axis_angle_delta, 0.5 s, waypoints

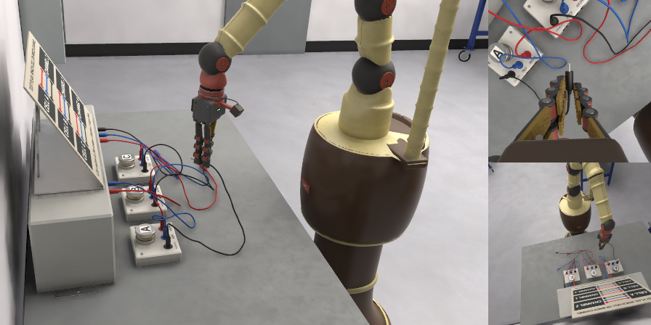R 577 114 1029, 5 -1 -100, -70 -71 -2, 11. Base. Camera 922 1387 1736, -30 -83 -48, -95 30 8

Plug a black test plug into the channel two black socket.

position: 11.7 -4.1 -0.3; rotation: -0.05 -0.10 0.99 28.7; gripper: 0.0
base: 0.0 0.0 0.0
